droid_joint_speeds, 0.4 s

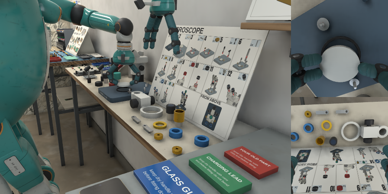R joints 83 81 -72 110 -82 86 138, 420 -307 232, 0 0 -100, 0 100 0, 126, tips 0 -75 146, 12 74 147, -12 74 147. L joints 76 23 -76 83 -106 83 44, 424 -11 45, -4 1 -100, 86 -50 -4, 49, tips 0 34 132, 12 -32 131, -12 -31 131. Torso joints 486. Base. Camera 34 -898 305, 46 83 -31, 87 -49 0

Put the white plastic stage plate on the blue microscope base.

[0.00, 0.00, 0.00, 0.00, 0.00, 0.00, 0.00, 0.00, 0.000, 0.000, 0.000, 0.000, 0.000, 0.000, 0.000, 0.000, 0.000, -0.05, -0.02, -0.04, -0.08, -0.04, -0.06, -0.06, 0.73, 0.000, 0.000, 0.000, 0.000, 0.000, 0.000, 0.000, 0.000, 0.000, 0.000, 0.000, 0.000, 0.000]
